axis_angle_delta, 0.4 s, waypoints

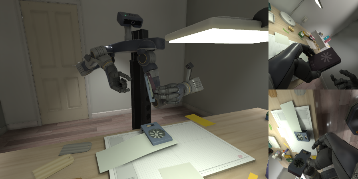R 434 352 927, -15 98 -16, 10 -15 -98, 18, tips 15 24 124, 15 70 125, 6 44 74, -10 40 66, -22 39 60. L 389 468 901, 64 -77 -3, -77 -64 6, 49, tips 16 -16 124, 24 -80 125, 6 -80 125, -10 -43 56, -22 -42 51. Camera 861 749 1024, -75 -63 -20, -64 77 -3

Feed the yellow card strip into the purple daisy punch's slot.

right position: -6.9 1.9 -4.5; rotation: 0.65 0.76 0.00 2.2; gripper: 1.5; thumb: 0.0 0.3 0.0; index: 0.0 -0.3 0.0; middle: 0.1 0.0 0.0; ring: 0.0 -0.1 0.0; little: 0.0 -0.1 0.0
left position: -0.9 3.5 -0.7; rotation: 0.68 0.71 0.21 18.0; gripper: 3.4; thumb: 0.4 -4.3 -1.5; index: -0.2 2.4 -0.5; middle: 0.0 2.3 -0.7; ring: 0.0 0.0 0.0; little: 0.1 0.1 0.1
